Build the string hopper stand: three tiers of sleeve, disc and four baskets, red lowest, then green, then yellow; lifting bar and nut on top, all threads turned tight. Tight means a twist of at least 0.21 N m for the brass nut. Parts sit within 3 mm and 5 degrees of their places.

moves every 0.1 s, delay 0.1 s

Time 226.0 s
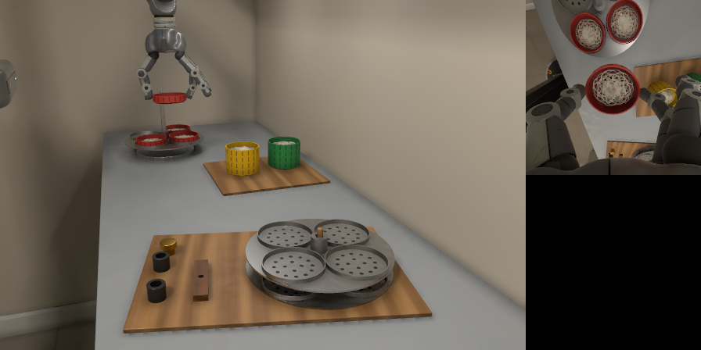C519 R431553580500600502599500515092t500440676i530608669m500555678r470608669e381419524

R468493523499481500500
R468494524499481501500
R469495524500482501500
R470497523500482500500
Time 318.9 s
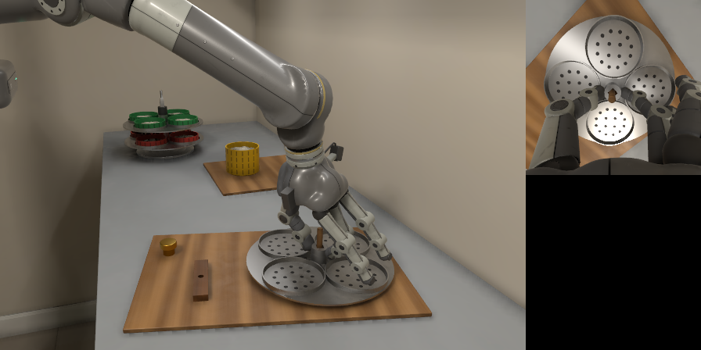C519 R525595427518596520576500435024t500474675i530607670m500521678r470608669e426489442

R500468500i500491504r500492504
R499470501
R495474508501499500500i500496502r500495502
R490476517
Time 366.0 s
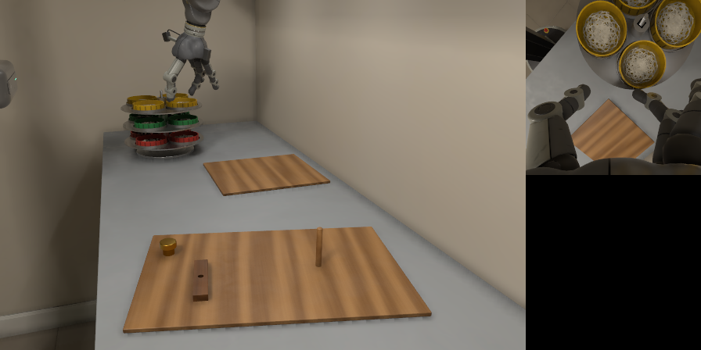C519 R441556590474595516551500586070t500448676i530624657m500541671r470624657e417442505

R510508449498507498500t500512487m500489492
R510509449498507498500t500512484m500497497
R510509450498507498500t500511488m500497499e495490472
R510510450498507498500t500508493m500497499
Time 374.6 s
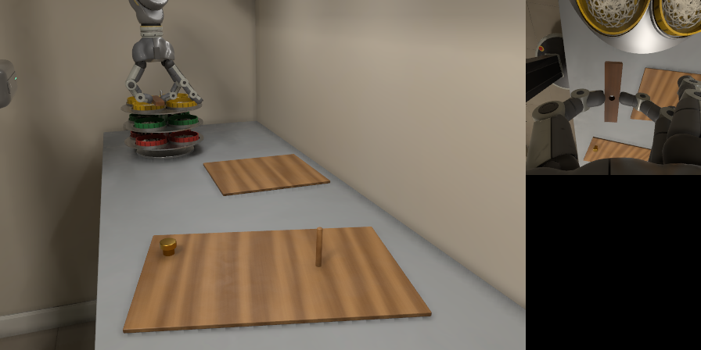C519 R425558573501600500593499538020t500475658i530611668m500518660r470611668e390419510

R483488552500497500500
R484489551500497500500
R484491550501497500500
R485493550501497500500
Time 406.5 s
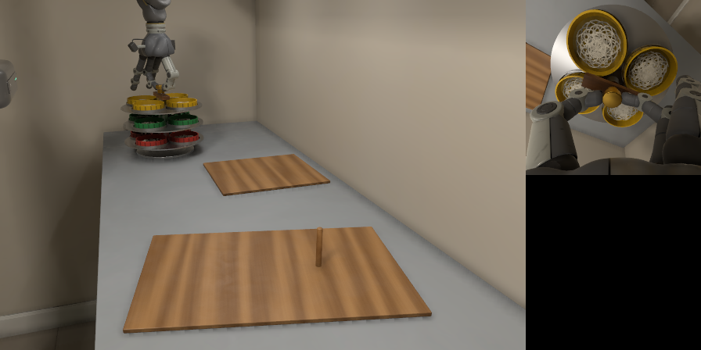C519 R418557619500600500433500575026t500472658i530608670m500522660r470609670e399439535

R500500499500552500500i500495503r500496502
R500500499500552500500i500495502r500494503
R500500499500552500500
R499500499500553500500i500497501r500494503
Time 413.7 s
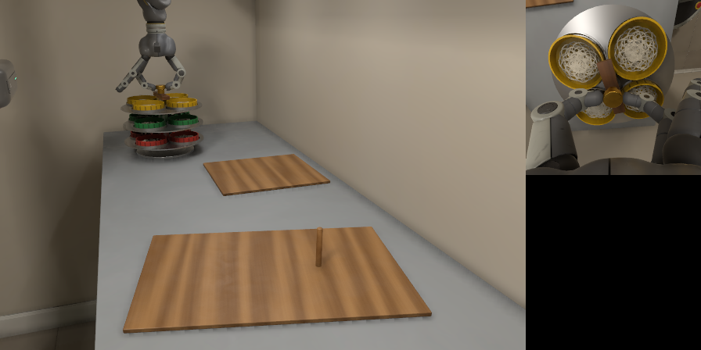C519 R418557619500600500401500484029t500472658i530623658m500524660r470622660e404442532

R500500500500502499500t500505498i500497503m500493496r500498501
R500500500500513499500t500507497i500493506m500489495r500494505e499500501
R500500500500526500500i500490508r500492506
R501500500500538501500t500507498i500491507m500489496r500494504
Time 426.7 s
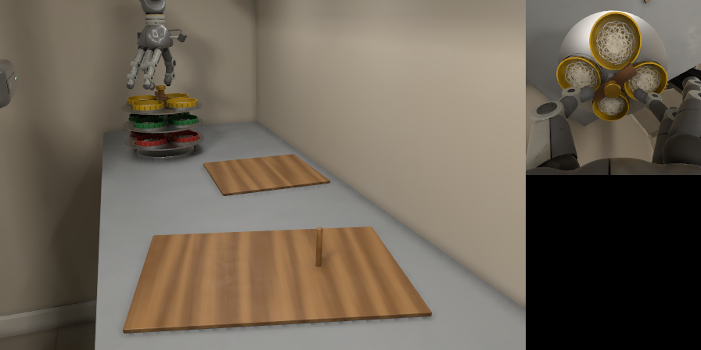C519 R418550618500600500464500407070t500453673i530619662m500546676r470616664e364432553

R485482473t500499500i500504497r500506495
R480488463500500501500t500501498
R478493459i500501499
R477497461499500500500
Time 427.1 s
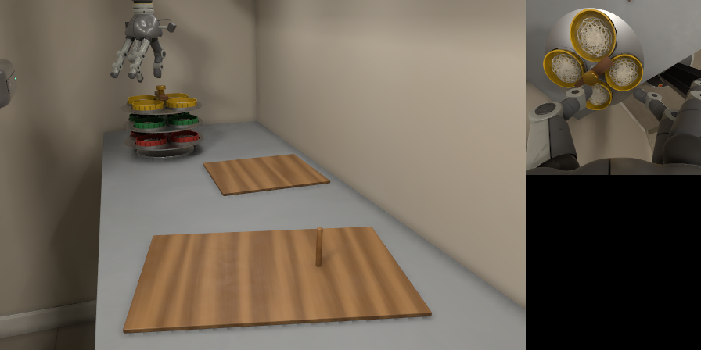C519 R410543606499600501464500407071t500451675i530625657m500546676r470624657e359422543

R478499464
R484500472499500499500i500504496
R490499481i500505496
R496499491
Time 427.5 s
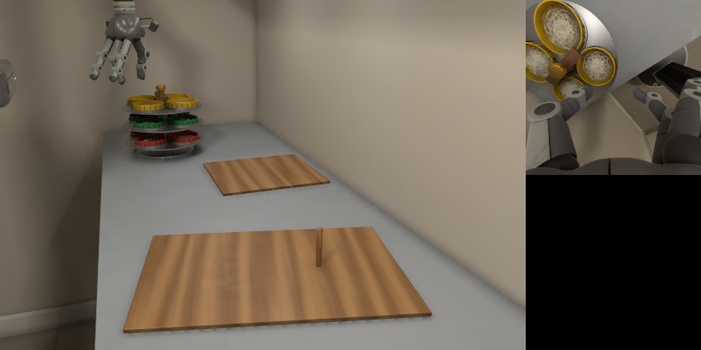C519 R402542592501600501464501407071t500452674i530621660m500546676r470624657e353414531

R499500498
Ri500501499
hold
hold
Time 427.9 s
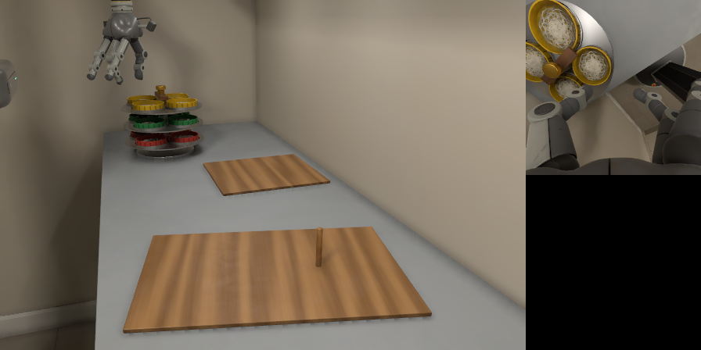C519 R401542590500600500464500407071t500452674i530625657m500546676r470624657e352413529

hold
hold
hold
hold
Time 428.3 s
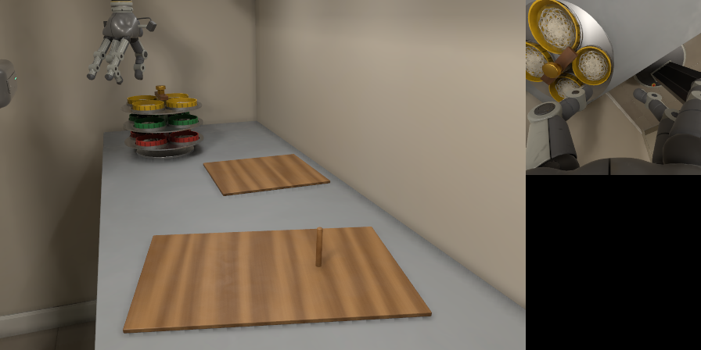C519 R401542590500600500464500407071t500452674i530625657m500546676r470624657e352413529

hold
hold
hold
hold
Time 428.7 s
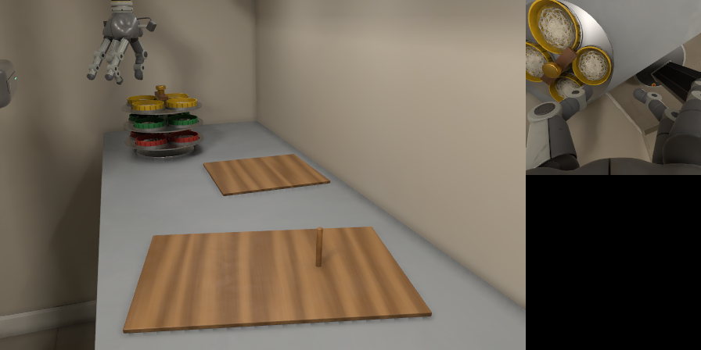C519 R401542590500600500464500407071t500452674i530625657m500546676r470624657e352413529

done
